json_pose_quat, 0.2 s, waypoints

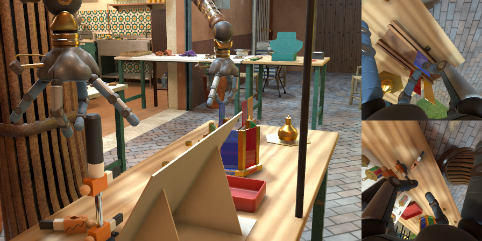R 416 -426 238, 0 0 -100, -25 97 0, 35, tips 0 -27 179, 146 0 157, 0 27 179, -146 0 158. L 454 449 137, 0 0 -100, -100 -1 0, 10, tips 0 15 179, 146 0 158, 0 -15 179, -146 0 157. Base. Camera 1033 -1124 474, -43 87 -24, 90 44 -2
{"right": {"position": [0.416, -0.426, 0.238], "rotation": [0.001, -0.127, 0.992, -0.001], "gripper": 0.035, "thumb": [0.000, -0.027, 0.179], "index": [0.146, 0.000, 0.157], "middle": [0.000, 0.027, 0.179], "ring": [-0.146, 0.000, 0.158]}, "left": {"position": [0.454, 0.449, 0.137], "rotation": [0.002, 0.709, -0.705, 0.001], "gripper": 0.010, "thumb": [0.000, 0.015, 0.179], "index": [0.146, 0.000, 0.158], "middle": [0.000, -0.015, 0.179], "ring": [-0.146, 0.000, 0.157]}, "base": [0.000, 0.000, 0.000]}

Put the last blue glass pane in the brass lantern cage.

{"right": {"rotation": [0.001, -0.127, 0.992, 0.000], "gripper": 0.034, "index": [0.146, 0.000, 0.158], "middle": [0.000, 0.027, 0.178], "ring": [-0.146, 0.000, 0.157]}, "left": {"position": [0.454, 0.449, 0.132], "rotation": [0.001, 0.710, -0.704, 0.001], "gripper": 0.000, "thumb": [0.000, 0.010, 0.179], "index": [0.145, 0.000, 0.158], "middle": [0.000, -0.008, 0.179], "ring": [-0.147, 0.000, 0.158]}}
